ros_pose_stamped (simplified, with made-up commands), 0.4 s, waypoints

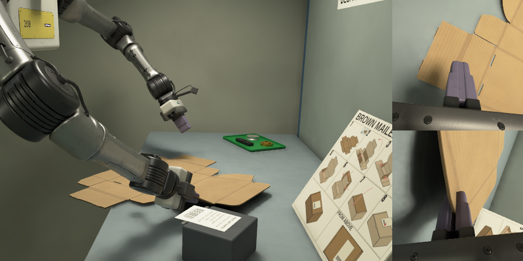R 494 -99 861, 49 68 -54, 21 51 83, 2. L 445 347 941, 55 -26 -79, -28 -95 12, 0. Base. Camera 548 -1072 1253, -4 97 -22, 100 5 2
right_pose: {position: {x: 0.4938, y: -0.0991, z: 0.8609}, orientation: {x: 0.213, y: 0.852, z: 0.446, w: 0.175}}
right_gripper: {position: 0.0021}
left_pose: {position: {x: 0.4450, y: 0.3470, z: 0.9409}, orientation: {x: 0.939, y: -0.117, z: 0.308, w: 0.100}}
left_gripper: {position: 0.0000}
base: {forward: 0.0000, left: 0.0000, turn_left: 0.000}

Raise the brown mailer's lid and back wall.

right_pose: {position: {x: 0.5422, y: -0.0553, z: 0.8602}, orientation: {x: 0.077, y: 0.874, z: 0.468, w: 0.102}}
right_gripper: {position: 0.0001}
left_pose: {position: {x: 0.4013, y: 0.3486, z: 0.9117}, orientation: {x: 0.938, y: -0.013, z: 0.308, w: 0.156}}
left_gripper: {position: 0.0003}
